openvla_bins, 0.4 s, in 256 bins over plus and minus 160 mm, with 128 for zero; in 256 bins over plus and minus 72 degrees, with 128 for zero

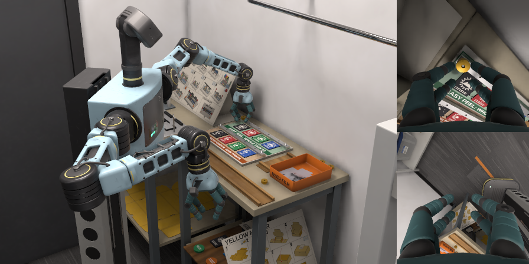R 29 219 1432, 19 90 39, -95 7 29, 30, tips 19 -23 131, 19 23 131, -19 23 131, -19 -23 131. L 201 -66 2375, 2 90 44, 94 13 -30, 26, tips 19 21 132, 19 -21 131, -19 -21 131, -19 21 130. Base. Camera 1018, -2 -90 -44

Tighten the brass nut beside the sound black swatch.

128 128 128 128 128 128 69 128 128 128 128 128 128 128 128 128 128 128 128 138 127 130 127 64 97 60 128 128 128 128 128 128 128 128 128 128 128 128 128 128 128
